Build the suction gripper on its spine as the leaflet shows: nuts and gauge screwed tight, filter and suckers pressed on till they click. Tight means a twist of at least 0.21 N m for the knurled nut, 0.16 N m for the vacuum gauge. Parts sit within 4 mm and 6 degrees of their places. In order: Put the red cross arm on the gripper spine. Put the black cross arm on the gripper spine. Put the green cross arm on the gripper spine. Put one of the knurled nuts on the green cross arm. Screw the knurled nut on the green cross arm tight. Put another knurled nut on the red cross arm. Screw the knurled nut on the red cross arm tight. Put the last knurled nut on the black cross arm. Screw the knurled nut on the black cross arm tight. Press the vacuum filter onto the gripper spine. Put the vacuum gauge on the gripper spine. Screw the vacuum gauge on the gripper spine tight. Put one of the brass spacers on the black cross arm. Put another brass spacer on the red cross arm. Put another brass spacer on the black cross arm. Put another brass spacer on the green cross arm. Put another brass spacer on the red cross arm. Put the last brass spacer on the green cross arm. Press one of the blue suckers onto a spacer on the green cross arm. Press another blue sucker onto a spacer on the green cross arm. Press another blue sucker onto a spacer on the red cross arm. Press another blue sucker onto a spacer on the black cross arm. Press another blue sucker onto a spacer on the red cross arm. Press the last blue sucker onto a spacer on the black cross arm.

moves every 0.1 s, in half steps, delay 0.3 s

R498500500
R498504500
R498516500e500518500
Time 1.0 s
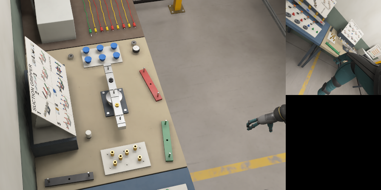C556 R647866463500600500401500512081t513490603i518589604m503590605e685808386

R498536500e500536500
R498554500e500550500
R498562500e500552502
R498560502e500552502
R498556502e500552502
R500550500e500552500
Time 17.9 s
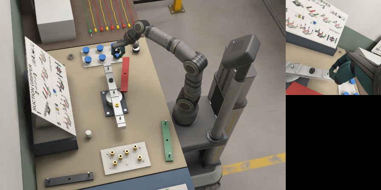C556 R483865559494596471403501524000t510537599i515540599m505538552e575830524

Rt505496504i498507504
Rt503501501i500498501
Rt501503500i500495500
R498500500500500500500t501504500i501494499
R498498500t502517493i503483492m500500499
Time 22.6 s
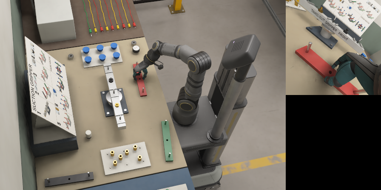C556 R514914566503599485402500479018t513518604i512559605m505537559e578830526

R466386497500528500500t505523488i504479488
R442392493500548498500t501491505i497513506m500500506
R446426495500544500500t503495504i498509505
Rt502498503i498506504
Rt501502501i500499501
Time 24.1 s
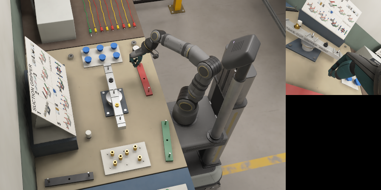C556 R508887566500599485400500501000t509537604i514541605m505537560e589832521

R530596493500470498500t501473501i498528501m500500502
R514590496500476500500i499516499
R504568498500484500500t500493499
R500544500
R498524500t501500500
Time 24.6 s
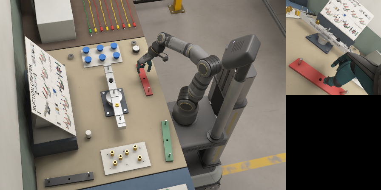C556 R519901567503599485402500479028t512512605i513568606m505536562e589832523

R498512500
R498506500i500499500
R498504500t500501500
hold
hold
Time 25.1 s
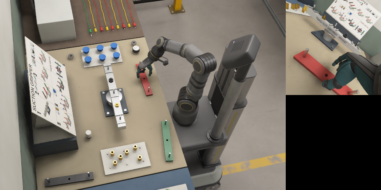C556 R519909566504599485403500474033t513508604i513570606m505536562e584831526

hold
R500512500
R502524500500498498500t500503500i499498500
R502532500t500505500i499496500
R500532502t500505500i500496500
R500522500502500500500t500505500i500495500
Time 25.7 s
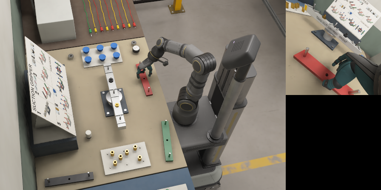C556 R519910566504599485403500474032t513509604i513570606m505536562e583831526

Rt500504500i500495500
Rt500504500i500494500
Rt500504500i500494500
Rt500504500i500499500
Rt500506499i501491498
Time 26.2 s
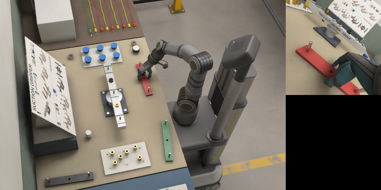C556 R520915567504599486404500474022t513516604i512563606m505536562e580830527

Rt502522494i504476492m500500498
R498496500t504535486i506463484m500500497
R498478500t504538483i506461481
R498454500t504539482m500500497
R498418500m500500497
R496390502
R484378502500512500500t505538482i506461480m500500497
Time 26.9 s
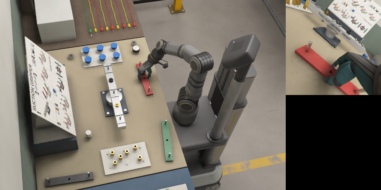C556 R520914567504599486404501474017t513518604i513560605m506536560e581830527

R468382503500526500500
R436398505498546500500
R406414508500562500500i506461480m500500498
R384430508500572500500
R374440506500576500500
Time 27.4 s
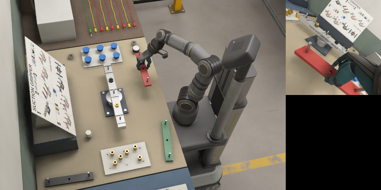C556 R517891567503599486402501482017t512519604i513560605m506536555e590832523

R372444492500578502500m500501499
R375448472500578502500
R397452438502578502500
R422458405502576502500
R456468379502576502500
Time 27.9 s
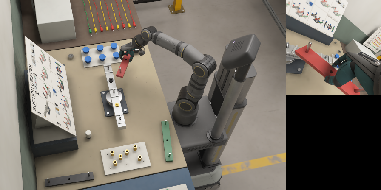C556 R492877567497599486406502535017t512519604i513560605m506537553e583830522

R482478366502578502500
R500490364502578502500
R508502370502576502500
R508526398500566502500
R505548430500552500500
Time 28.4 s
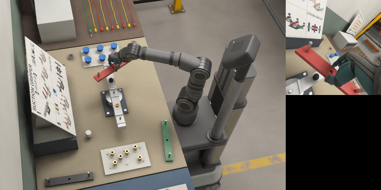C556 R480870545490599491440501580018t512519604i513560605m506537553e579830518

R503566466500532500500
R502568486
R500550496
R500530500
R498514502498500498500
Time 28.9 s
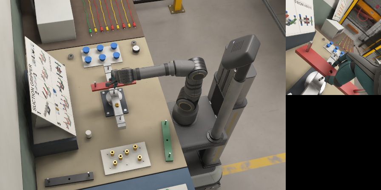C556 R481878528486599497476500597018t513519604i513560605m506537553e574830518

R500508502
hold
hold
hold
hold
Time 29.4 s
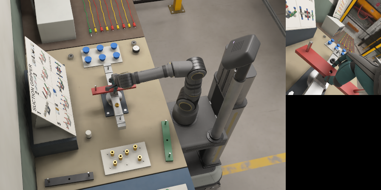C556 R481884527487599496477501597018t513519604i513560605m506537553e573830518

R498502500502502500500
R498506500506502500500t506538482
R498510498
R498510498504502498500
R498510500
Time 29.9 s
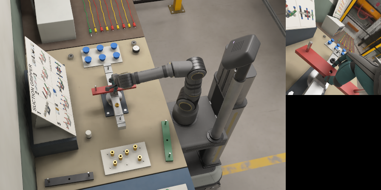C556 R481884528487599497477500597018t513519604i513560605m506537553e572830518

R498512502
R500514502
R500512500
R500512500
R498512500
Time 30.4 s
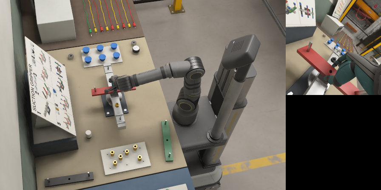C556 R481887527488599500478498598018t515519604i513560605m506537553e571830518

R498512502
R498512502
R498510500
R498510500
hold
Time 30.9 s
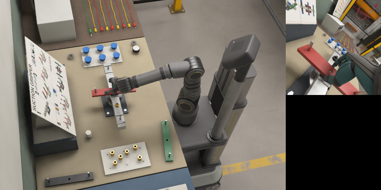C556 R481890527488599499478498598018t515519604i512560605m506537553e570830519

hold
hold
Rt501521494i503479494
Rt499500500i500499500
Rt500499500i500501500
Rt500499500i500501500
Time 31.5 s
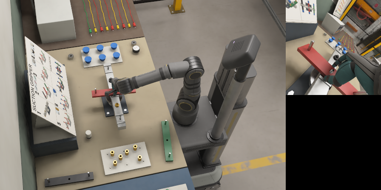C556 R481891527488599499478498598018t515519604i512560605m506537553e570830519

Rt501499500i500501500
Rt501498500i500502500
Rt500491500i500508500m500499503
Rt499489500i500509500m500500505
Rt499492500i501505500m500500505
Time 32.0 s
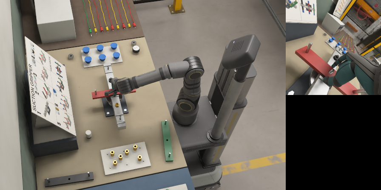C556 R481891527488599499478498598022t514516605i512563606m506537553e570830519

R500498500t499498500i501500500m500500505
R500488502500494500500t499502500m500500504
R500472502500484498500i500499500m500500503
R498452502502464492500
R496438498504446488500m500500501
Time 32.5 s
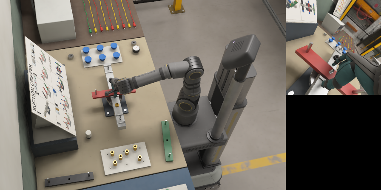C556 R481891527488599499478498598034t513507605i513570606m506537560e570830519

R496434490506434486500
R496438476508432486500
R495458456510430486500
R493476436512426488500
R493494424514424488500
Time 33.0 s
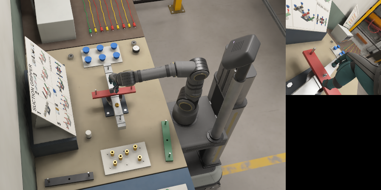C556 R481881527495600499448498585032t513509605i513570606m506537562e576830517

R493504420514424490500
R493510420514426492500
R493514420514426494500
R493516420516426496500
R493518420516424498500
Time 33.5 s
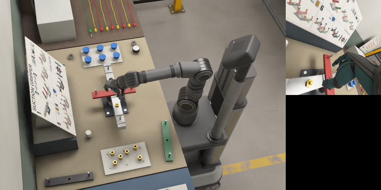C556 R480877511503599510408499540032t513509605i513570606m506537562e580830517

R495518422516424500500
R495518422516424500500
R493518422516426502500
R489520422516426504500
R487522424516426508500
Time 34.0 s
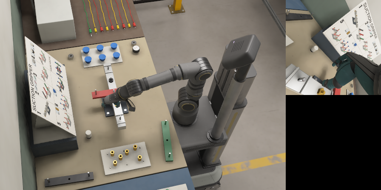C556 R478881494495597522401499485032t513509605i513570606m506537562e579830518

R485522428514424510500
R483522428512424512500
R481522428512424512500
R479522430510426514500
R475522432510424514500
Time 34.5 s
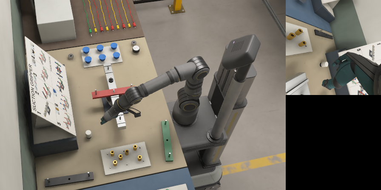C556 R476885479479594527421500438032t513509605i513570606m506537562e575830519

R473524434506424516500
R469524437506424516500
R467524439502424518500
R463524439502426518500
R455526431500434516500e404532502
